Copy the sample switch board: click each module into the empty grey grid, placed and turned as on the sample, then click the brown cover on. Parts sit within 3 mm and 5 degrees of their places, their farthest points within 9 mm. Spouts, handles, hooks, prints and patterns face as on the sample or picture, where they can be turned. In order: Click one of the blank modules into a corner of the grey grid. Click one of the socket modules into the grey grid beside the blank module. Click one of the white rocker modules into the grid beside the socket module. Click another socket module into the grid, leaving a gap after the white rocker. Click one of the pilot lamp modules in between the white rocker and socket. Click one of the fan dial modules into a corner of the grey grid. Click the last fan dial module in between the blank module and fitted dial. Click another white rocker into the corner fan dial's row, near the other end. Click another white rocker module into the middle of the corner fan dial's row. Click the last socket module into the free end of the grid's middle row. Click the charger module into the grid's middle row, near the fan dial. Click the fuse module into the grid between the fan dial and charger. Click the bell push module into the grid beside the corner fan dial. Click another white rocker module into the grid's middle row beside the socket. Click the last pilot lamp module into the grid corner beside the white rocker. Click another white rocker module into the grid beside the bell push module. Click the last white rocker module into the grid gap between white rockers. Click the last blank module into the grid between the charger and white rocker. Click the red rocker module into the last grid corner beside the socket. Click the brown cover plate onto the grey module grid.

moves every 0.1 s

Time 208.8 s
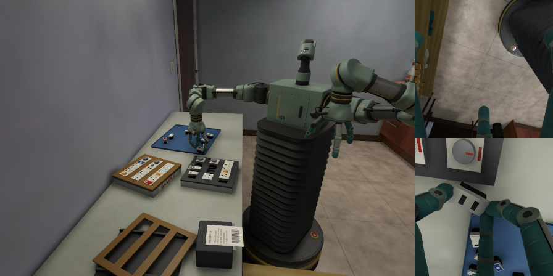C525 R484644521502600498418502557029t500452648i506507645m494507645e486588595 L604594430500600500431500572142t500582647i571459647m429459647e667560410

R527499432498477500500
R527499433498477500500
R526500435498478500500
R522499445499481500500
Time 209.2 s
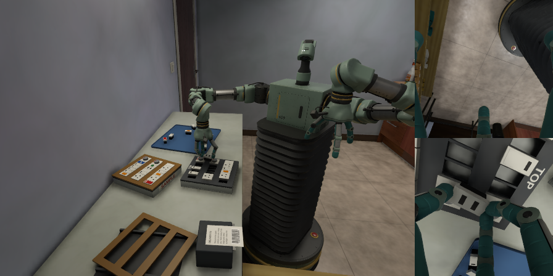C525 R492645500502600497406503535029t500452648i506507645m494507645e483588574 L604594430500600500431500572142t500582647i571459647m429459647e667560410

R517499457499486500500
R511499475499491500500
R506499488
hold
